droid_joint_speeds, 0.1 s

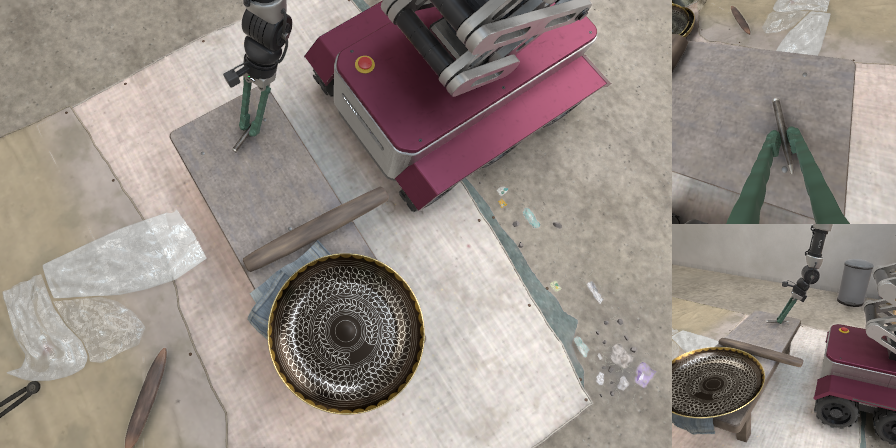R joints 24 102 4 74 133 21 1, 556 -114 23, 44 17 -88, 36 -93 0, 10. Torso joints 20. Camera 660 408 1023, -14 -21 -97, -83 56 0

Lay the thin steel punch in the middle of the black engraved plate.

[-0.24, -0.48, -0.13, 0.64, 0.40, 0.19, -0.11, 1.00, 0.000]
